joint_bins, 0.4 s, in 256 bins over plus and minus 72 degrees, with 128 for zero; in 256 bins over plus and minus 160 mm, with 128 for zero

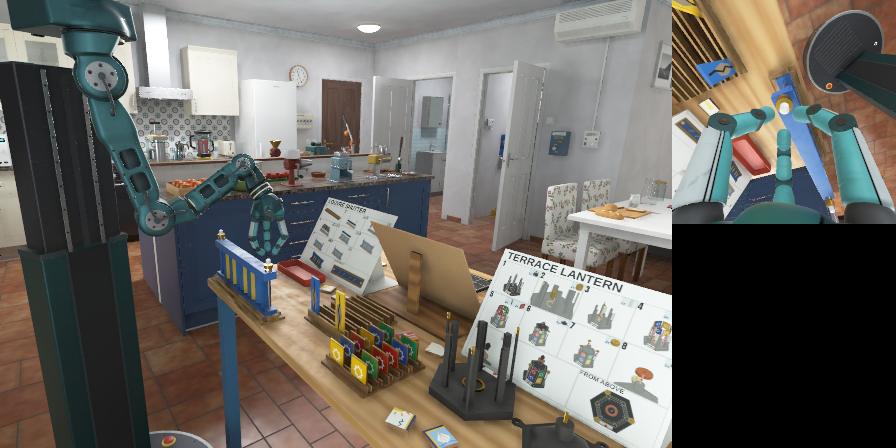R joints -58 8 115 -28 -93 -143, 320 286 223, 0 0 -100, -98 -19 0, 26, tips 0 -22 152, 18 11 152, -18 10 152. Torso joints 837. Base. Camera 1009 -607 589, -45 86 -25, 88 47 2

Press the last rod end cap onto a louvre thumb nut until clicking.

132 124 139 129 123 122 93 128 116 128 138 134 128 117 134 128 128 128 128 128
